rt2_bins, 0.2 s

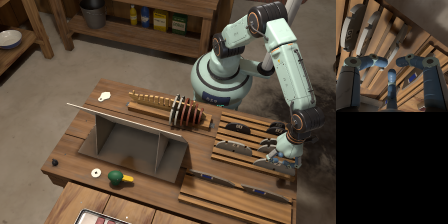R 443 292 957, 0 0 -100, 100 -1 0, 20, tips 0 -18 132, 15 9 133, -15 9 132. Base. Camera 1077 29 1882, -61 -17 -77, -29 96 2

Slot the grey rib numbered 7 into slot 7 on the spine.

0 128 128 115 129 127 128 223 128 129 128 126 127 128 130 127 128 128 128 128
